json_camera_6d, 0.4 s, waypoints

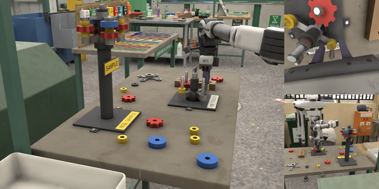R 254 -41 1191, 1 95 32, 32 -31 90, 42. Base. Camera 1265, 0 -94 -33
{"arm": {"position": [0.254, -0.041, 1.191], "rotation": [-0.948, -0.094, 0.305, 0.319, -0.309, 0.896], "gripper": 0.042}, "base": [0.000, 0.000, 0.000]}

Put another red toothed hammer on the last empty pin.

{"arm": {"position": [0.255, -0.109, 1.171], "rotation": [-0.958, -0.084, 0.273, 0.285, -0.314, 0.906], "gripper": 0.077}, "base": [0.000, 0.000, 0.000]}
